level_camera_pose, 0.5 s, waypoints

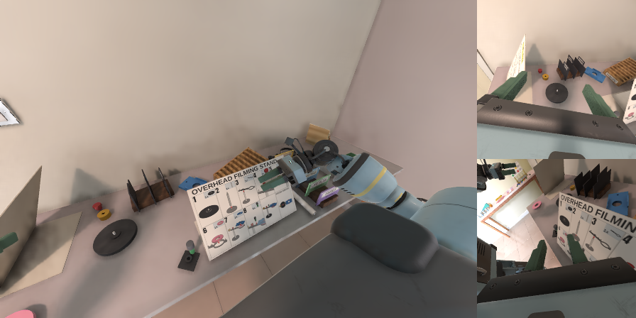R 83 366 384, -88 46 -16, -6 24 97, 41. L -507 301 151, -18 37 91, 98 9 16, 110. Base. Head -30 35. Camera 653, 0 57 82, 100 0 0
R521592346412546484494524597041 L373575288482537591598509516110 B500500500 E500500

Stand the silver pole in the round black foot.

R553617356424554535549514586041
